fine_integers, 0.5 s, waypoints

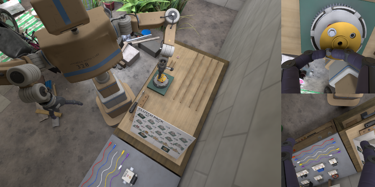R 340 -227 1274, 0 0 -100, 0 100 0, 126, tips 0 -74 146, 0 74 147. L 265 437 955, 0 0 -100, 65 -76 -1, 9, tips 0 14 131, 0 -12 131. Base. Camera 715 34 1961, -35 16 -92, 49 87 -4
34007,-22713,127389,-9,-31402,10,12610,0,-7440,14611,0,7365,14673,26453,43688,95453,-29398,-10932,42,902,0,1383,13060,0,-1178,13129,0,0,0

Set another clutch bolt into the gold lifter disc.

33995,-22840,127384,7,-31410,-19,12610,0,-7437,14613,0,7361,14675,26519,43497,95587,-30562,7244,84,0,0,510,12516,0,421,12077,2,-2,-1
